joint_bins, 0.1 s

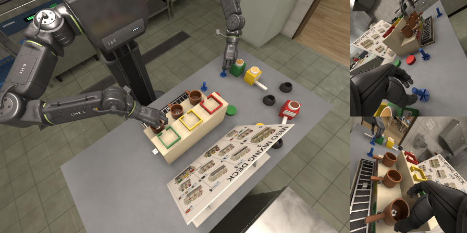R joints 71 56 -88 121 60 -49 25, 456 -111 154, 0 1 -100, 68 74 1, 66, tips 12 0 104, 20 79 105, 6 78 105, -9 34 55, -18 32 50. L joints 99 90 -134 107 118 -29 -60, 383 381 71, 0 -1 -100, -64 76 0, 22, tips 13 -22 104, 20 -56 105, 5 -56 105, -8 -34 56, -18 -32 50. Torso joints 749. Base. Camera 782 -188 750, -43 22 -88, 61 78 -10

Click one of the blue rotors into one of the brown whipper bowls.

128 128 128 128 128 128 128 209 128 128 128 128 128 128 128 128 128 128 128 128 128 128 128 125 125 127 126 131 132 125 46 128 128 128 128 128 128 128 129 128 128 128 128 128 128 128 128 128 128 128
